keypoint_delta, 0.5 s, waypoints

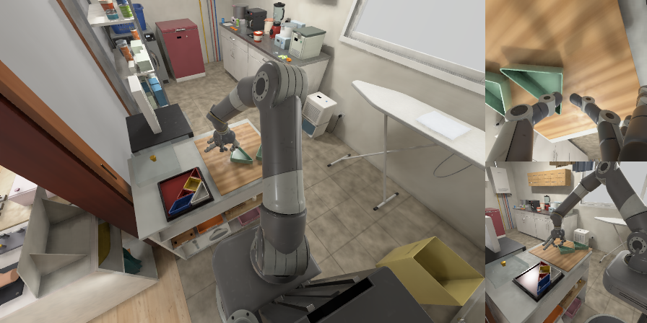R -82 723 666, 9 97 21, -99 6 14, 12, tips 0 -19 176, 30 125 157, 0 17 178, -30 122 159. Base. Camera 814, 0 78 62, 100 0 0

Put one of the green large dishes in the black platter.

R513509514507498504499499504t500500500i500500500m500501500r500504496 B500500500
